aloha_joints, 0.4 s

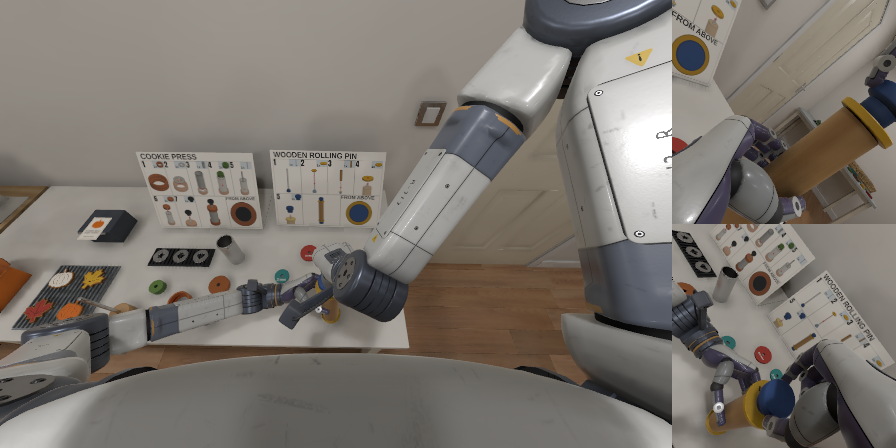R joints 118 2 -126 143 43 -66 130, 308 15 298, -1 -1 -100, 90 44 -2, 23, tips 16 20 124, 15 72 125, 7 45 63, -11 43 56, -22 42 51. L joints 23 45 -80 93 -3 39 121, 308 13 158, -50 -86 -4, -86 51 -2, 39, tips 14 -16 125, 20 -70 126, 5 -71 125, -12 -71 122, -28 -69 109. Torso joints 905. Base. Head 0 54. Camera 123 0 766, 58 0 -81, 0 -100 0
[0.409, 0.791, -1.392, 1.622, -0.056, 0.673, 2.106, 0.41, 0.014, -0.016, 0.125, 0.020, -0.070, 0.126, 0.005, -0.071, 0.125, -0.012, -0.071, 0.122, -0.028, -0.069, 0.109, 2.059, 0.031, -2.195, 2.493, 0.756, -1.156, 2.276, 0.24, 0.016, 0.020, 0.124, 0.015, 0.072, 0.125, 0.007, 0.045, 0.063, -0.011, 0.043, 0.056, -0.022, 0.042, 0.051, 0.905, 0.000, 0.000, 0.000, -0.002, 0.949]

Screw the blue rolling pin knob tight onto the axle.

[0.410, 0.785, -1.393, 1.613, -0.056, 0.677, 2.106, 0.54, 0.015, -0.009, 0.125, 0.021, -0.080, 0.126, 0.005, -0.078, 0.125, -0.012, -0.077, 0.122, -0.028, -0.078, 0.109, 2.028, 0.043, -2.183, 2.493, 0.754, -1.183, 2.255, 0.34, 0.016, 0.012, 0.124, 0.014, 0.079, 0.125, 0.007, 0.045, 0.064, -0.011, 0.043, 0.057, -0.022, 0.042, 0.052, 0.906, 0.000, 0.000, 0.000, -0.002, 0.949]
